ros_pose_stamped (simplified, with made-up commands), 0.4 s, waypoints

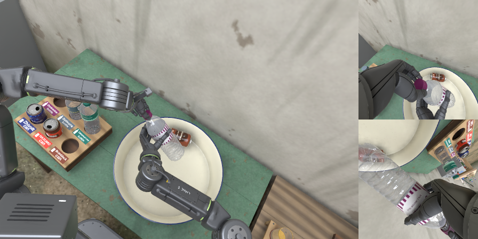R 524 27 321, 100 3 6, 1 79 -61, 59, tips 13 2 106, 17 76 107, 4 72 106, -11 73 103, -23 73 92. L 507 80 399, 15 -59 -79, -65 -67 37, 23, tips 12 -20 104, 18 -56 105, 3 -57 105, -11 -51 102, -23 -53 92. Base. Camera 141 -131 1119, 49 14 -86, 54 -82 18
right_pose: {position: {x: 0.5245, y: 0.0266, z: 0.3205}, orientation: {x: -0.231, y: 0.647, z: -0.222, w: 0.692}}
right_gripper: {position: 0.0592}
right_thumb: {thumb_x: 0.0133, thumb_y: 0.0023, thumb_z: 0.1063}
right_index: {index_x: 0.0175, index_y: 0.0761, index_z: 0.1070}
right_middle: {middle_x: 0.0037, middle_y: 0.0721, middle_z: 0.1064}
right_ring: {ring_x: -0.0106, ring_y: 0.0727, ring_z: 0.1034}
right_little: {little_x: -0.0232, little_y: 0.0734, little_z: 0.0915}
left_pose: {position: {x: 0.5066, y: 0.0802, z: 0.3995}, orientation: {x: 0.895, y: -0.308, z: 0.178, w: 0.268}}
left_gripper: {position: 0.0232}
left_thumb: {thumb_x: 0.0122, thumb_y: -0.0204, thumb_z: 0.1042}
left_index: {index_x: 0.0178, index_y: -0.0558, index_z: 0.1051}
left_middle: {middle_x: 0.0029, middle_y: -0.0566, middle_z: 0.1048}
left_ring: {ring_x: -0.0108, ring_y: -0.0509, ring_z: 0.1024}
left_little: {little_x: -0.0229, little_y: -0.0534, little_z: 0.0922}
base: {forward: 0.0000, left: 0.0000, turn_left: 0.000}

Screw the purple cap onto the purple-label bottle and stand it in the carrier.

right_pose: {position: {x: 0.5253, y: 0.0272, z: 0.3210}, orientation: {x: -0.231, y: 0.647, z: -0.222, w: 0.692}}
right_gripper: {position: 0.0429}
right_thumb: {thumb_x: 0.0129, thumb_y: 0.0216, thumb_z: 0.1071}
right_index: {index_x: 0.0180, index_y: 0.0676, index_z: 0.1071}
right_middle: {middle_x: 0.0038, middle_y: 0.0616, middle_z: 0.1050}
right_ring: {ring_x: -0.0104, ring_y: 0.0703, ring_z: 0.1034}
right_little: {little_x: -0.0231, little_y: 0.0745, little_z: 0.0916}
left_pose: {position: {x: 0.5088, y: 0.0769, z: 0.3955}, orientation: {x: 0.804, y: -0.499, z: 0.233, w: 0.223}}
left_gripper: {position: 0.0085}
left_thumb: {thumb_x: 0.0135, thumb_y: -0.0389, thumb_z: 0.0988}
left_index: {index_x: 0.0165, index_y: -0.0445, index_z: 0.1015}
left_middle: {middle_x: 0.0044, middle_y: -0.0486, middle_z: 0.1016}
left_ring: {ring_x: -0.0108, ring_y: -0.0518, ring_z: 0.1024}
left_little: {little_x: -0.0229, little_y: -0.0533, little_z: 0.0921}
base: {forward: 0.0001, left: 0.0008, turn_left: -0.001}
